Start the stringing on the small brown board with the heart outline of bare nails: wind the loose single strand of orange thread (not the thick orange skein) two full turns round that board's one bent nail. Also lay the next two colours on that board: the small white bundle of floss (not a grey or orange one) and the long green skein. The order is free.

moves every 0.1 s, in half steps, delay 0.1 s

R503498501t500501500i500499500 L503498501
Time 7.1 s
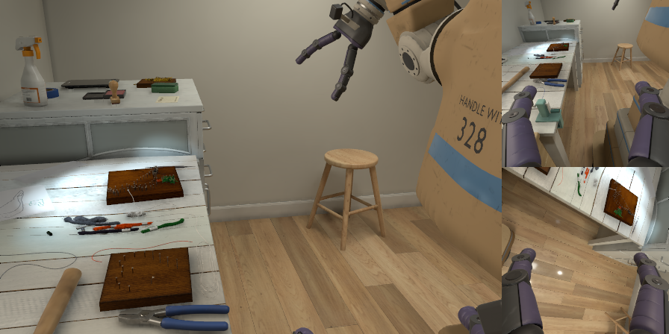C519 R535527493443581511458459581126t500426646i500574647e543443452 L526558325484518597599499516126t500575646i500426647e589553239

R503496501t500512500i500488500
R502494499e508494489
R502492499t500511499i500489499e510492488
Rt500507499i500490499e504496494
Rt500506500i500489500
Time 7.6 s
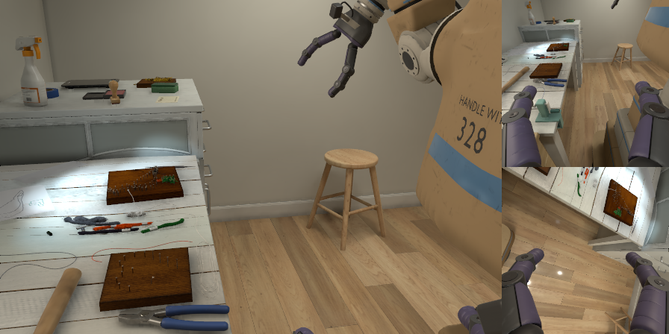C519 R535526493443581511458459581107t500438646i500562647e545442451 L526558325484518597599499516126t500575646i500426647e589553239

Rt500506500i500488500
Rt500506500i500488500
Rt500507500i500488500
R503498501t500507500i500488500
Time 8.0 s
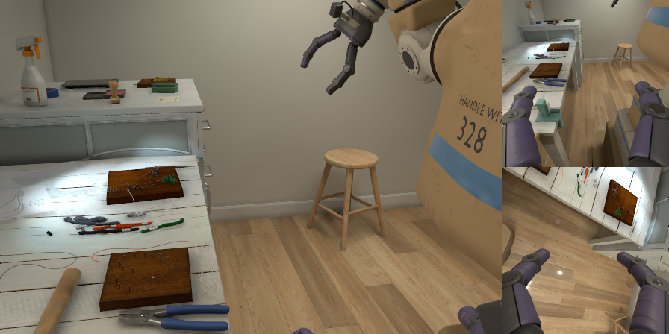C519 R535526493443581511458459581086t500445646i500548647e545442450 L526558325484518597599499516126t500575646i500426647e589553239

R504496500t500508500i500488500
Rt500508500i500488500
Rt500508500i500488500
R503498501t500508500i500488500
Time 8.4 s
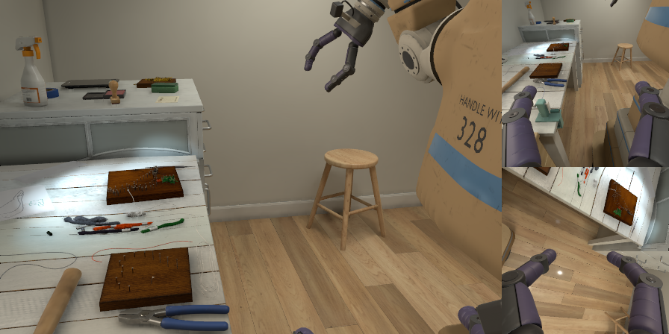C519 R535526493443581511458459581064t500455646i500535647e545442450 L526558325484518597599499516126t500575646i500426647e589553239

Rt500511500i500488500
Rt500512500i500489500
R503490501t500512500i500495500e495496503 L502488499e499492498
R503474501t500512500i500496500e490484507 L502474499e499474498
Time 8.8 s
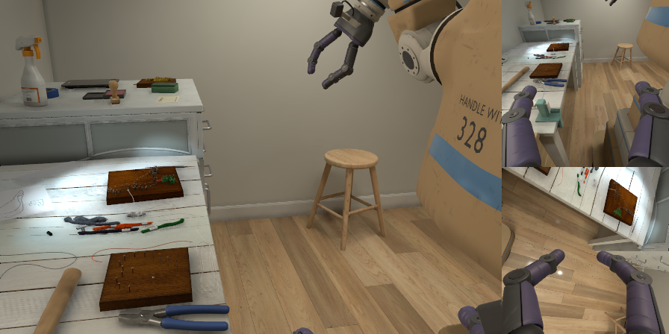C519 R535526493443581511458459581038t500467646i500521647e545442450 L526558325484518597599499516126t500575646i500426647e589553239

R503460501t500512500i500498500e488470508 L502458499e498458496
R503454501t500505499i500489497e489464505 L503452501e498452496
R503452501t500502500i500499500e491462504 L503452501e499452498
R502460499t500506498i500491497e495462507 L503462501e500456500
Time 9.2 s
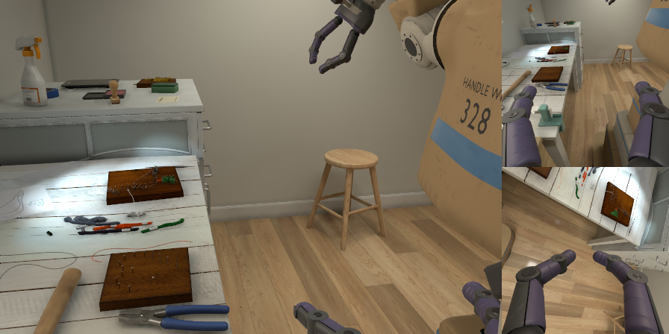C519 R535518493443581511458459581020t500480646i500516646e543437451 L526550325484518597599499516126t500575646i500426647e589545238

R502476499t500516494i500482491e496474504 L502476499e500470500
Rt500502500i500499500 Le499488498
Ri500509503
hold
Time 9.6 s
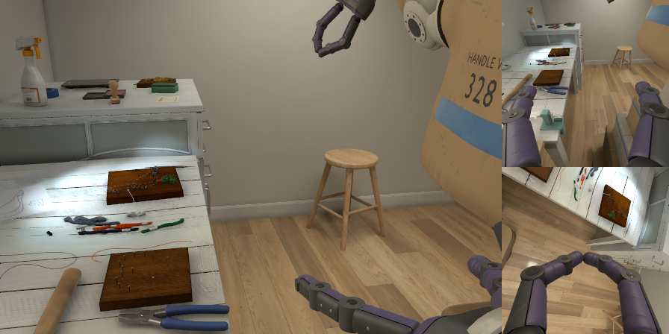C519 R535513493443581511458459581000t500489643i500504641e542431453 L526545325484518597599499516126t500575646i500426647e589539238

hold
Rt500499501
hold
R502498504502500499500
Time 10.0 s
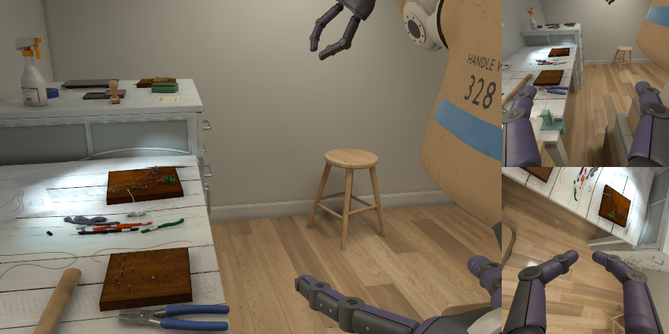C519 R535513493443581511458459581018t500483646i500517646e543431452 L526545325484518597599499516126t500575646i500426647e589539238

R501500506504498496500 L501498502
R501500511507496492500
R499502516510494488500
R499502521514492484500
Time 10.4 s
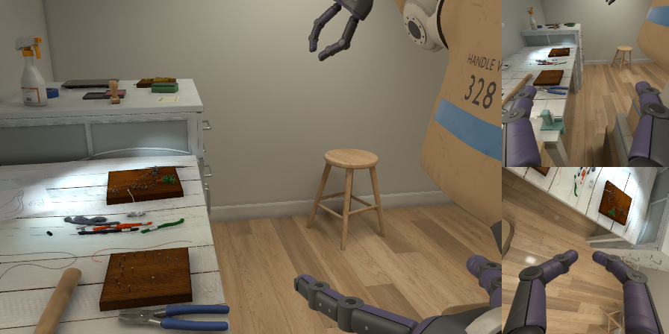C519 R535514495446583514455458579018t500482646i500517646e540432451 L525545325484518597599499516126t500575646i500426647e589539238

R496502524517492480500
R491502527519490480500
R487504529522486476500
R485506532524482472500
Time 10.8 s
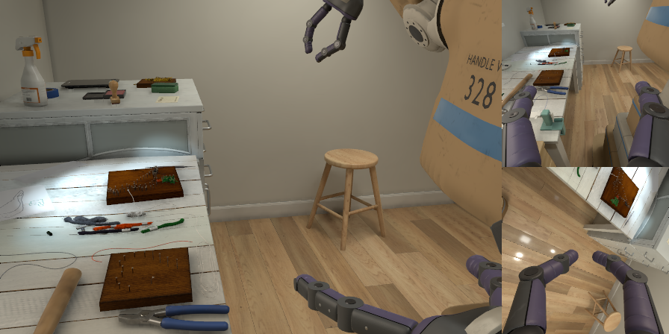C519 R533515500458588521443456569018t500482646i500517646e532436448 L525545325484518597599499516126t500575646i500426647e589539238

R479508535526480472500
R471512537527476469500
R465518533528472466500
R455524531530468465500
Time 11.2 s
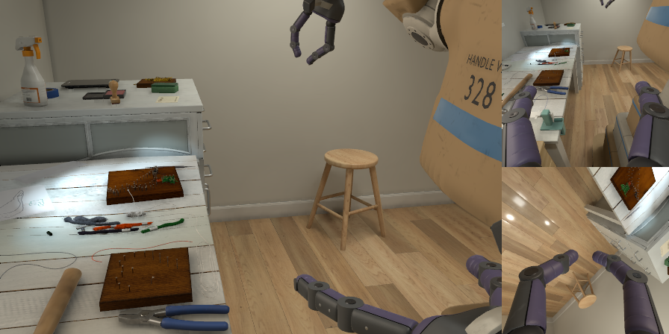C519 R528518508474591532423460550018t500482646i500517646e520446443 L525545325484518597599499516126t500575646i500426647e589539238

R448534530529464463500e438592464
R441548525526460463500e444602467
R437564518522456463500e451610464
R436582509517452463500e460618464
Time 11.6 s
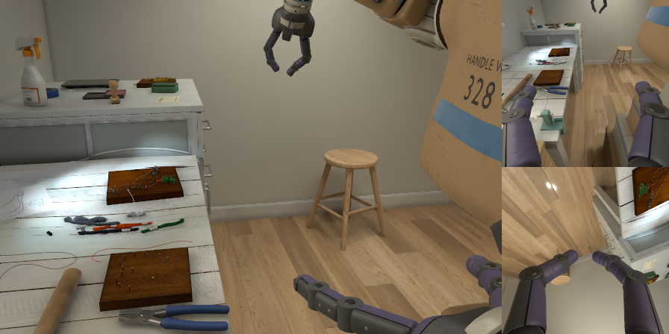C519 R516527514489589545404478518018t500482646i500517646e507465435 L525545325484518597599499516126t500575646i500426647e589539238

R435604499515448462500e472626460
R435628490513444467500e485636461
R434648479510442479500e499642462
R432648471506444499500e513634467
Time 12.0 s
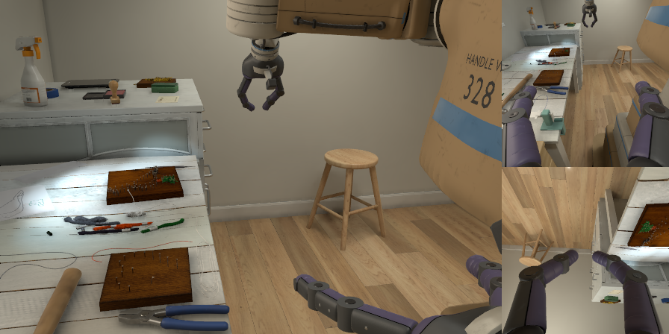C519 R501552514493586551402504479018t500482646i500517646e501491428 L525545325484518597599499516126t500575646i500426647e589539238

R433626464502450521500e520610472
R439590457500456536500e525586479
R443560452497460544500e526574480
R451538446494464547500e528564484
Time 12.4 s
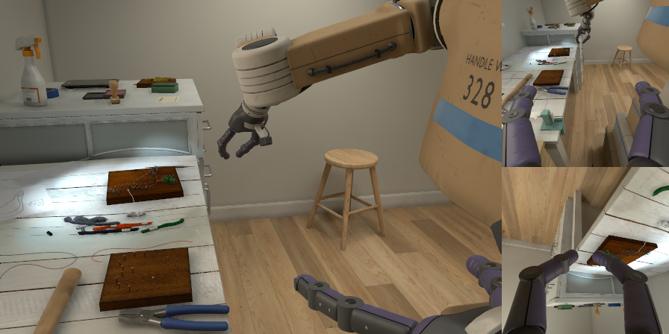C519 R486577505463582544416491446018t500483646i500517646e504516422 L525545325484518597599499516126t500575646i500426647e589539238

R459522440493464548500e528560484
R470508435490464547500e530558488
R481496429490462547500e534556488
R490480429493458546500e536554491
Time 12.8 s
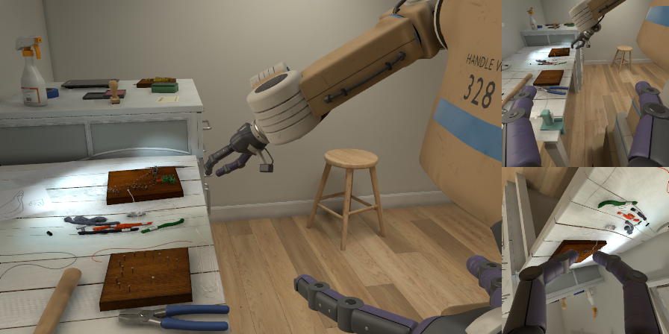C519 R477582491429565525441463428018t500483646i500517646e511529418 L525545325484518597599499516126t500575646i500426647e589539238

R487460433506442539500e539558503
R470438452533420526500
R453434472559412511500
R443446488572420498500
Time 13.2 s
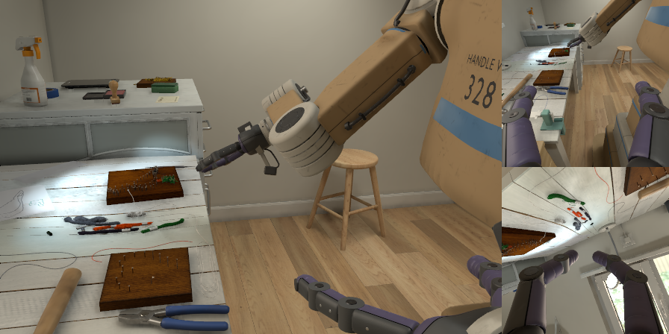C519 R472573478413548492490467406018t500483646i500517646e520542419 L525545325484518597599499516126t500575646i500426647e589539238

R441456493576430491500e514522542
R445466487575434490500e513522540
R452478479573436489500e512516534
R459488471568438489500e511514528
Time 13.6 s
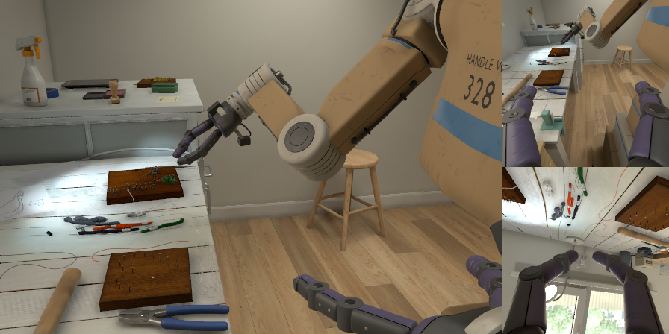C519 R460566474426563478541517411018t500483646i500517646e524548428 L525545325484518597599499516126t500575646i500426647e589539238

R465498466564440489500e512512525
R472510462558442487500
R481518461553444485500
R488524461548448485500
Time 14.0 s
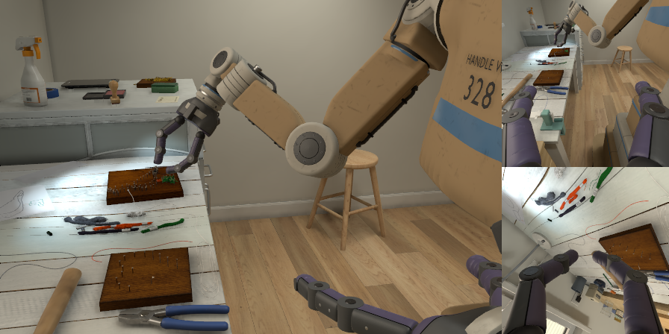C519 R454569467444581482577543453018t500483646i500517646e527552434 L525545325484518597599499516126t500575646i500426647e589539238

R495528462544452485500
R501532466538456486500
R503534470534458488500
R506534472530462488500
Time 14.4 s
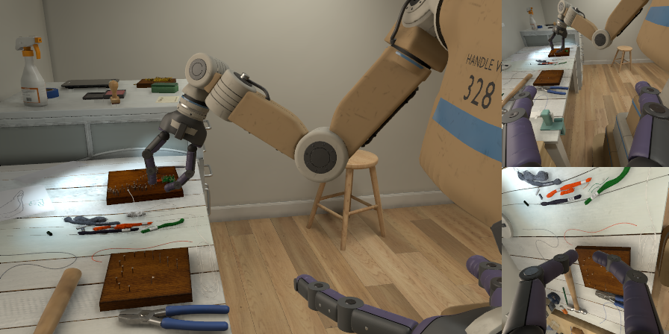C519 R453576459459591492591541497018t500483646i500517646e530554439 L525545325484518597599499516126t500575646i500426647e589539238

R509530478525468488500
R509526482520474490500
R509522487515478490500
R510518488512482492500
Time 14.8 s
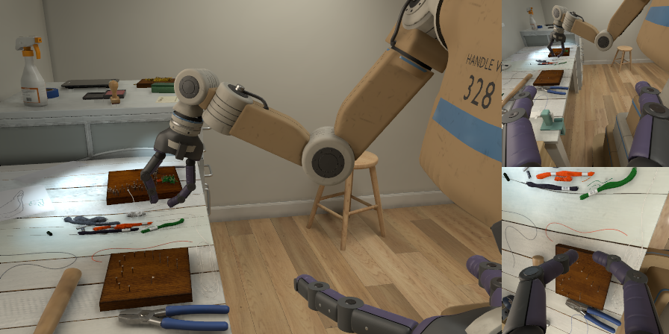C519 R454583455468595501592530525018t500483646i500517646e533556441 L525545325484518597599499516126t500575646i500426647e589539238

R508510494507488496500
R505504497
hold
R501498502500500500500
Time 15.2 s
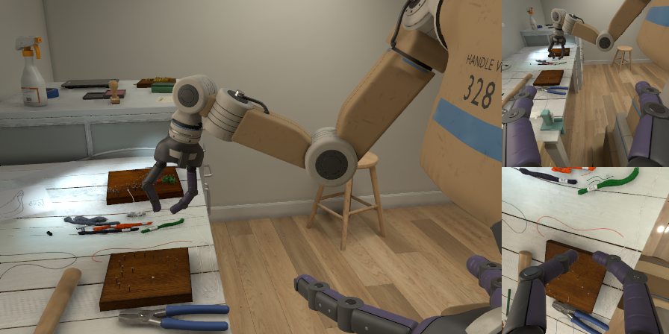C519 R456586453471596504591526533018t500483646i500517646e534556442 L525545325484518597599499516126t500575646i500426647e589539238

hold
hold
R503512510497500490500
R503528519497500481500
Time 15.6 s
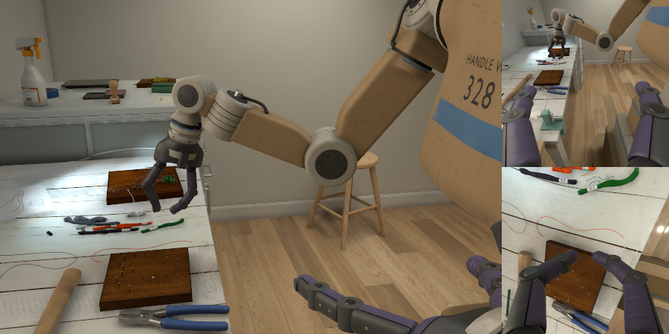C519 R456586454472596504591525533018t500483646i500517646e534556442 L525545325484518597599499516126t500575646i500426647e589539238

R503538525497500477500
R503544528496498473500
R503544525497498475500
R504544522498500479500
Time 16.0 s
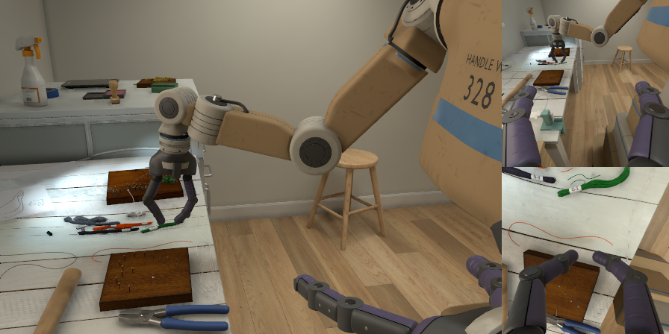C519 R456596459490600500594509533018t500483646i500517646e528552444 L525545325484518597599499516126t500575646i500426647e589539238

R504538513498500487500
R504526507
R504514503
hold
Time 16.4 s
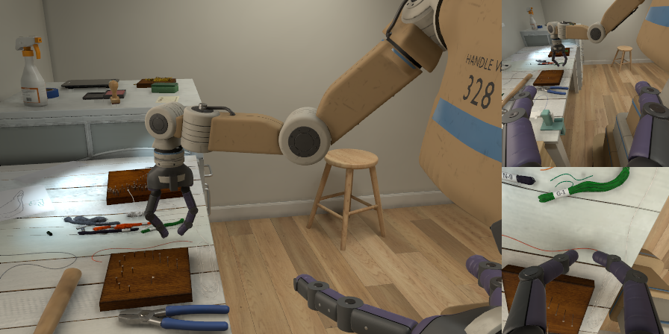C519 R457603461499600499594502533018t500483646i500517646e524547445 L525545325484518597599499516126t500575646i500426647e589539238

hold
hold
R503498501
R503502501
R502506499
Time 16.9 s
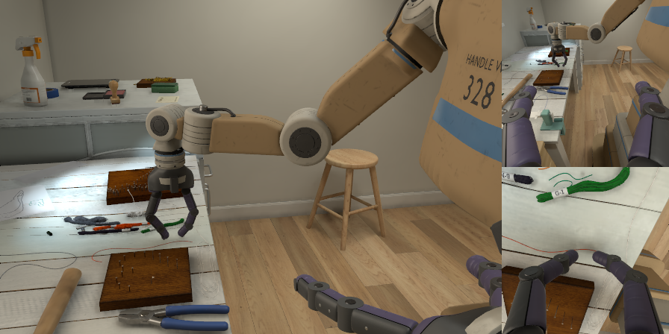C519 R457604461498600500594502533018t500483646i500517646e524548445 L525545325484518597599499516126t500575646i500426647e589539238

R502508499
R501508502
R503508501
R503506501
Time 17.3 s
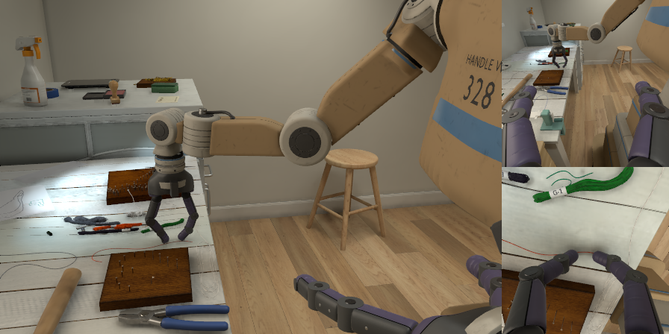C519 R457606461498600500594502533018t500483646i500517646e524548445 L525545325484518597599499516126t500575646i500426647e589539238

R502508499
R502496499
R503496501
hold
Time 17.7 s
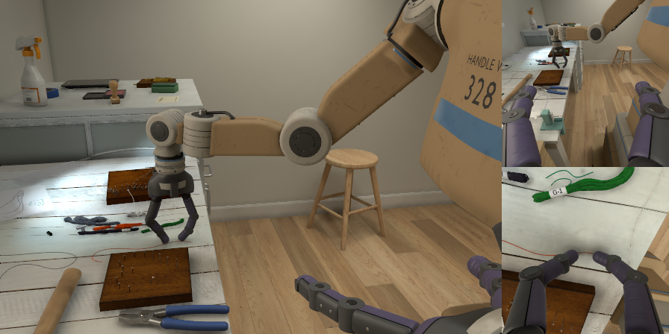C519 R457606461498600500594502533018t500483646i500517646e524547445 L525545325484518597599499516126t500575646i500426647e589539238

hold
hold
hold
R511498504500498500500
R518500509500496500500
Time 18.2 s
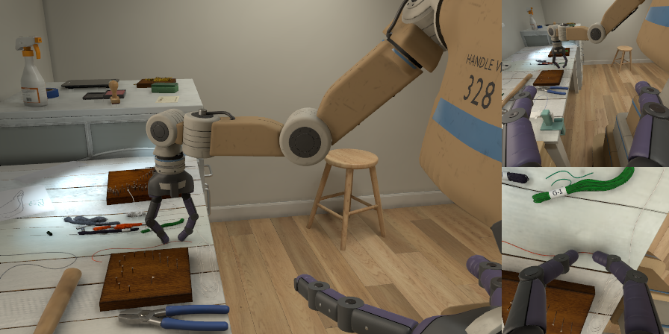C519 R457607461498600500594502533018t500483646i500517646e524548445 L525545325484518597599499516126t500575646i500426647e589539238

R521500512500494500500i500500501
R524500513500492500500
R524500513500492500500
R524500513500492500500i500502501
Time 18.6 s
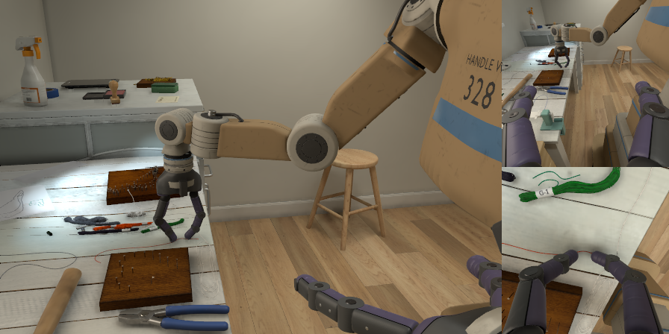C519 R461607464498600500592502538016t500482646i500515646e527551446 L525545325484518597599499516126t500575646i500426647e589539238

R524500513499492498500i500503501
R521500512499494498500i500504501
R512500507500496500500
hold
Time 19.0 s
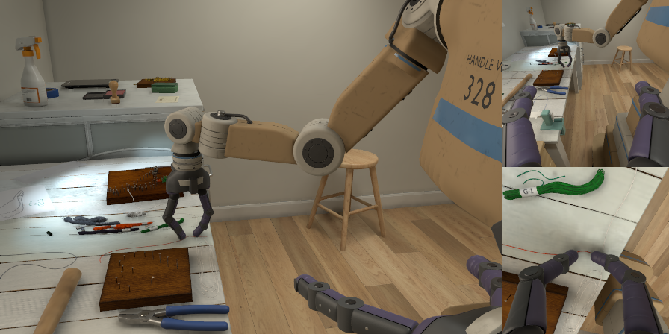C519 R465607466498600499591502542016t500482646i500515646e531553447 L525545325484518597599499516126t500575646i500426647e589539238

Ri500505502
hold
R504500500501500497500
R504500498506500486500i500505502
R504498498511500477500i500505501
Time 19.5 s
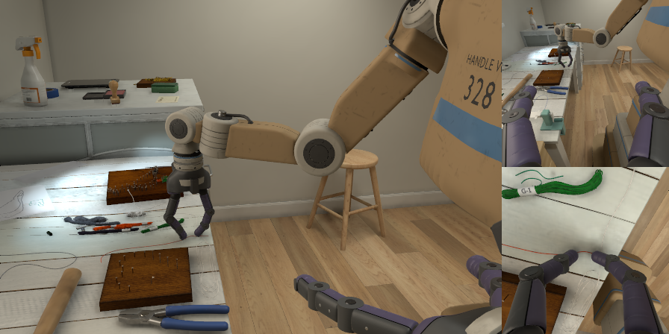C519 R465607466500600500590500543017t500482646i500516647e531553447 L525545325484518597599499516126t500575646i500426647e589539238

R509498500509500478500i500504501
R519500502507500483500i500499499
R526500503i500497499
R529502506
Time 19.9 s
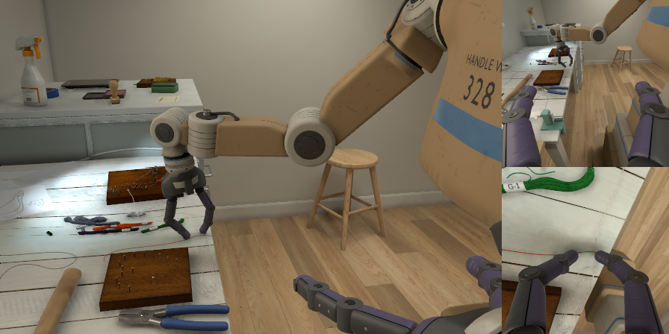C519 R467606466514599507589485543021t500482646i500520648e526549449 L525545325484518597599499516126t500575646i500426647e589539238

R528502506
R527502505
hold
R509502500
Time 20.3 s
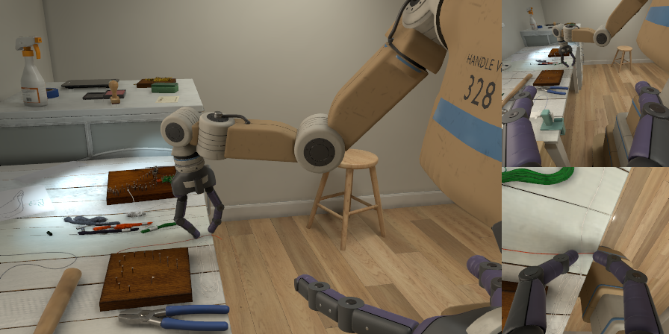C519 R472606468513599507589485543018t500483646i500517647e531552450 L525545325484518597599499516126t500575646i500426647e589539238

hold
hold
R509492500505498511500
R513482500510494524500
R513482500511486528500
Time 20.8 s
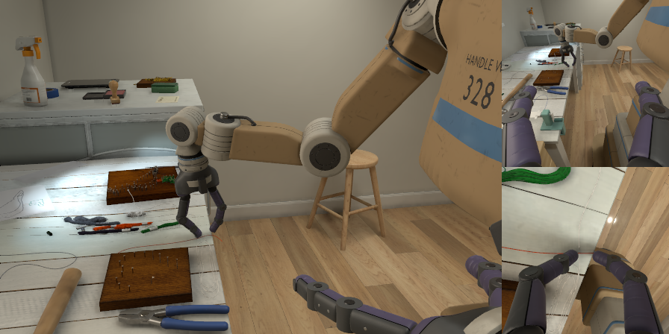C519 R473605468508599510590489543018t500482646i500517647e533554450 L525545325484518597599499516126t500575646i500426647e589539238

R513490498513480527500
R513496498514478524500
R513496500514480524500
R513498503514480524500
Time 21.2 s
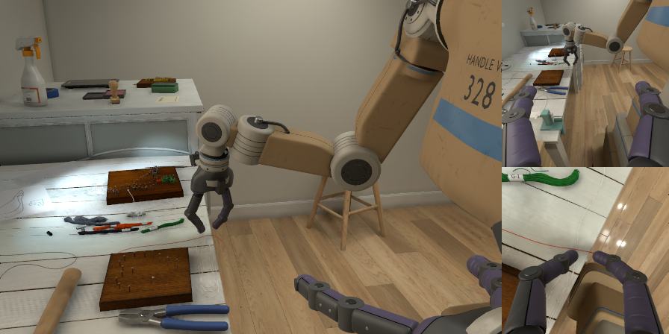C519 R475603468486597519583501555018t500482646i500517647e547562451 L525545325484518597599499516126t500575646i500426647e589539238

R514498502515478526500
R514498502514478524500
R514500502514478524500
R512502501514478524500
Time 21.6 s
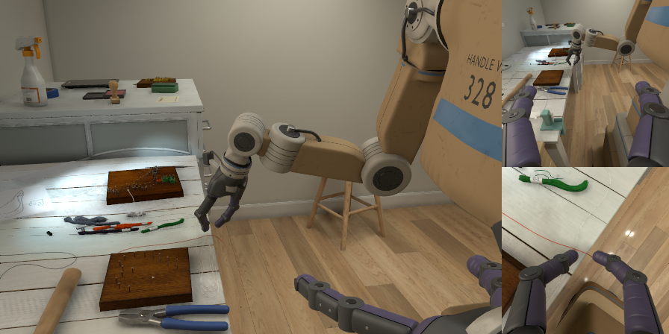C519 R477603468465590525573509568018t500482646i500517647e562565453 L525545325484518597599499516126t500575646i500426647e589539238

R513502503515478526500e570496528
R513502503513480527500e568488538
R514504502512480525500e564482540
R513504500514478524500
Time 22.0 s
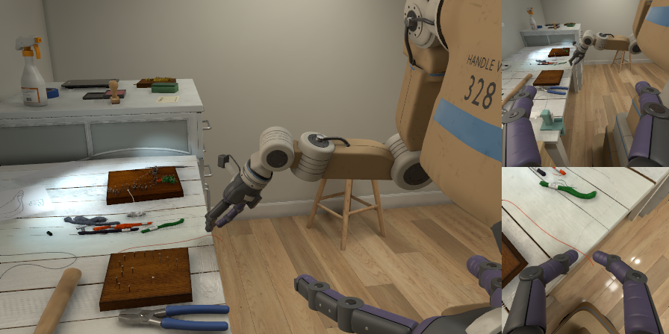C519 R479604468445579527559513580018t500482646i500517647e577564459 L525545325484518597599499516126t500575646i500426647e589539238

R512504501515478526500
R513504503513478527500
R513506503512478525500
R513506503515478526500
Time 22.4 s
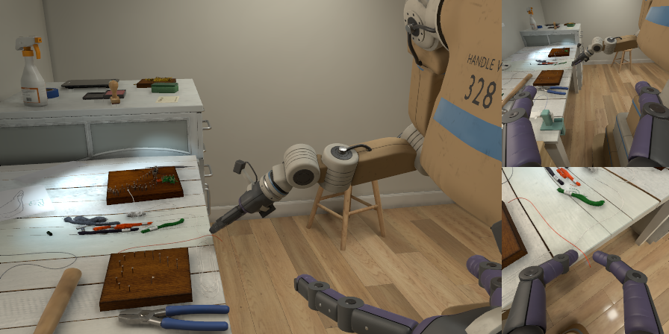C519 R481605469427564524542513590018t500482646i500517647e589560465 L525545325484518597599499516126t500575646i500426647e589539238

R511504504515480526500
R511504504515478526500
R510504502514478524500
R510506502512478525500
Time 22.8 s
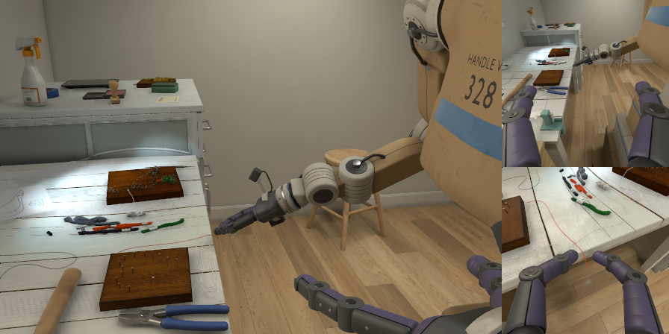C519 R483606469414547518525509596018t500482646i500517647e596556468 L525545325484518597599499516126t500575646i500426647e589539238

R511506504513478527500
R511504504515478526500
R510502502514480524500
R507502501508488516500
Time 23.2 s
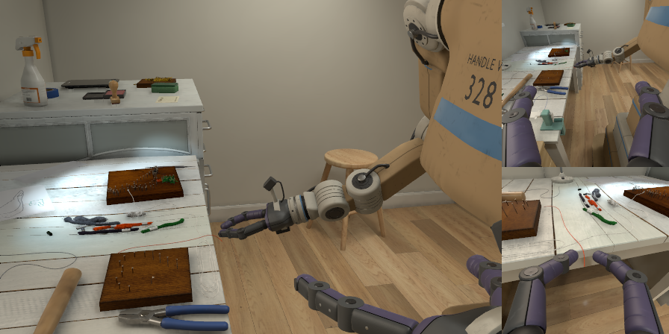C519 R485607469405529507508502600018t500482646i500517647e598554469 L525545325484518597599499516126t500575646i500426647e589539238

hold
hold
hold
R496502502499492507500t500501500i500498500
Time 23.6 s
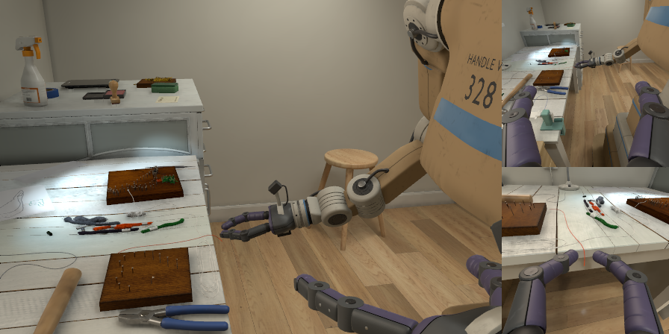C519 R485607469403524504504500600018t500482646i500517647e597555469 L525545325484518597599499516126t500575646i500426647e589539238

R491510504499484516500t500504499i500494498
R491514504498482519500t500501500i500499500
R491512504499484516500t500501500i500499500
R492514502499490512500
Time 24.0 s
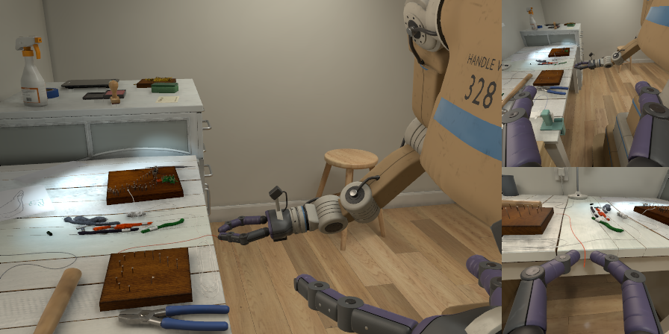C519 R483609470401514494494500600013t500485646i500514646e593556469 L525545325484518597599499516126t500575646i500426647e589539238

R493514499i500501500
R497508499
hold
hold
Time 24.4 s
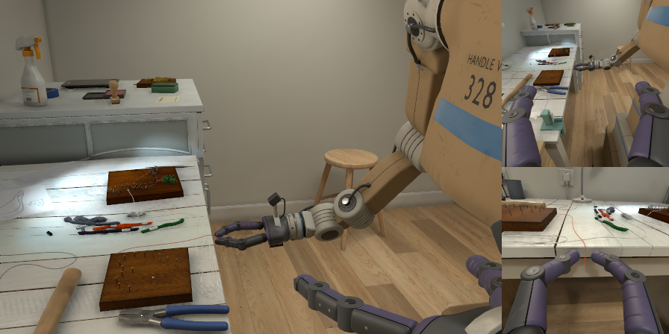C519 R482612470401510491491500600014t500485646i500515646e587559468 L525545325484518597599499516126t500575646i500426647e589539238

hold
Rt500505500i500496500
hold
Rt500505500i500496500
Rt500505500i500495500
Rt500505500i500495500
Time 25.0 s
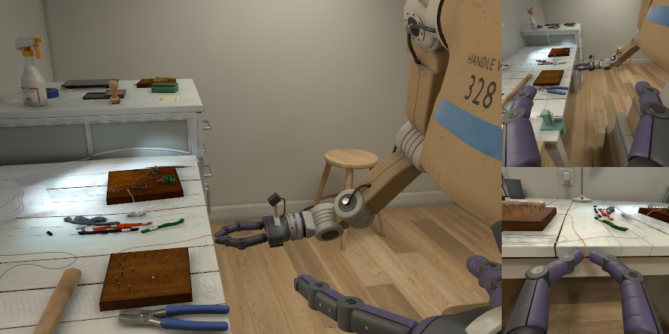C519 R482612470401510491491500600005t500490646i500512646e588559468 L525545325484518597599499516126t500575646i500426647e589539238

Rt500505500
Ri500495500
Rt500505500i500495500
Rt500505500i500495500
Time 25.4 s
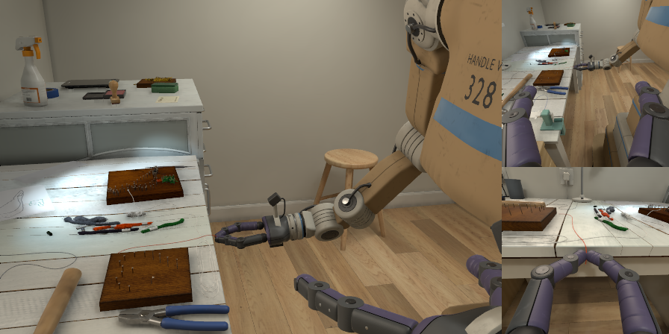C519 R482612470401510491491500600000t500494646i500508647e588559468 L525545325484518597599499516126t500575646i500426647e589539238

Ri500494499
Rt500504498i500494498
Rt500510495i500486493
Rt500515492i500479489
Rt500516492i500476488
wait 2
R499482503514500478500
R498468501529500455500
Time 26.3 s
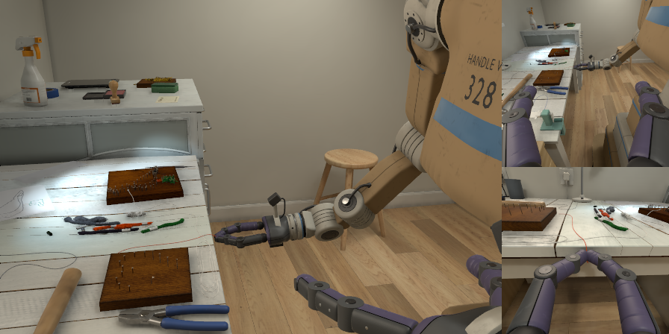C519 R482612470401510491491500600000t500496647i500507648e588559468 L525545325484518597599499516126t500575646i500426647e589539238

R500462496535498445500e516430586
R498464492534500443500e487438578
R495466489533500444500
R491466487534496447500
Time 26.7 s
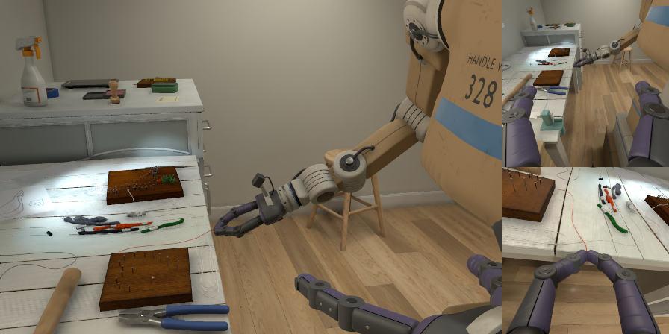C519 R481606469412548498487481597000t500496647i500507648e591546484 L525545325484518597599499516126t500575646i500426647e589539238

R486464485539482461500
R481466480539468476500
R476472474539456483500
R472478469539450488500
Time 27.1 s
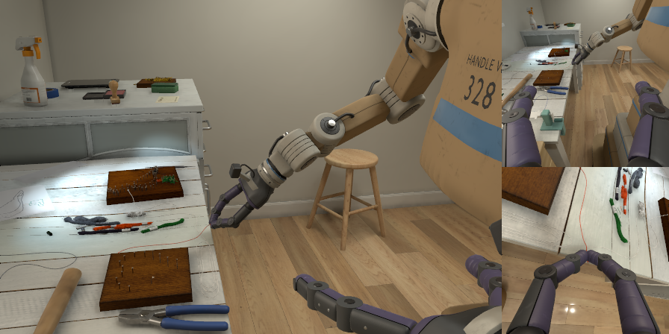C519 R479600466429570505468461586000t500496647i500507648e577538493 L525545325484518597599499516126t500575646i500426647e589539238

R470484466538448490500
R470486466538448490500
R472486465537450489500
R471484463537448489500
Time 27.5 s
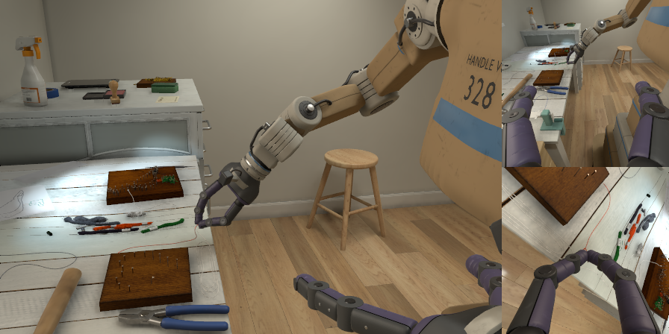C519 R472597459434575500437444554000t500496647i500507648e564535495 L525545325484518597599499516126t500575646i500426647e589539238

R471486463537446489500
R469486464539446488500
R471486463539448488500
R472488462538448490500
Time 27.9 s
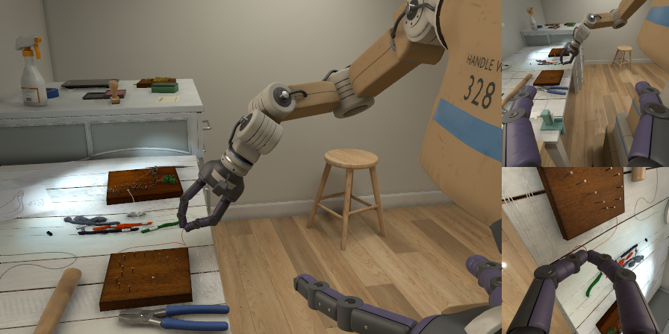C519 R465595451440580498420441508000t500496647i500507648e550536490 L525545325484518597599499516126t500575646i500426647e589539238

R476490461536448491500
R480492463533448495500
R483494466531444500500
R488498470528442502500
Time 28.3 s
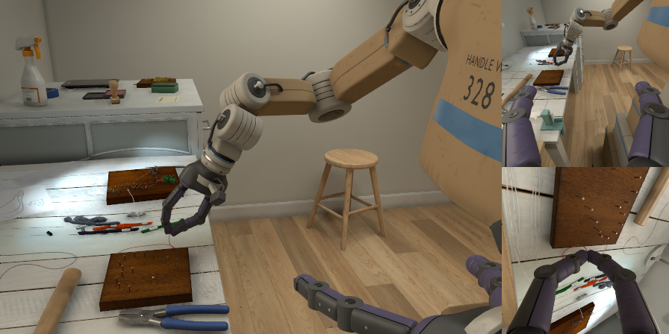C519 R460593443446584498423450461000t500496647i500507648e537536483 L525545325484518597599499516126t500575646i500426647e589539238

R489498472529442504500
R490498471527442505500
R492498470527440505500
R492498470527440505500
